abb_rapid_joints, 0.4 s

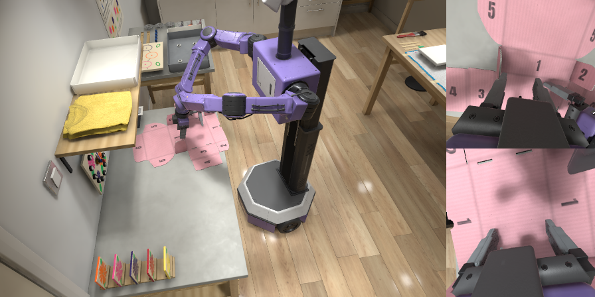R joints 89 55 67 104 -61 -57 -36, 474 -164 19, 0 42 -91, 100 0 0, 94. L joints 106 -1 57 73 -54 -65 86, 549 -66 89, 18 -9 -98, -1 -100 9, 52. Torso joints 746. Base. Camera 616 1045 1150, -16 -65 -74, -95 30 -6
T_ROB_R: MoveAbsJ [88.6,55.0,66.7,103.6,-60.7,-56.9,-36.3], vmax, fine, tool0;
T_ROB_R: g_MoveTo 93.8;
T_ROB_L: MoveAbsJ [105.7,-1.0,57.1,73.5,-53.7,-65.3,85.6], vmax, fine, tool0;
T_ROB_L: g_MoveTo 52.4;
Set_torso [745.7];
Set_base [0.0,0.0,0.0];

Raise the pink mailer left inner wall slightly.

T_ROB_R: MoveAbsJ [87.6,54.5,66.4,102.9,-61.2,-56.1,-36.9], vmax, fine, tool0;
T_ROB_R: g_MoveTo 94.0;
T_ROB_L: MoveAbsJ [112.3,17.7,52.6,98.9,-56.7,-61.6,87.0], vmax, fine, tool0;
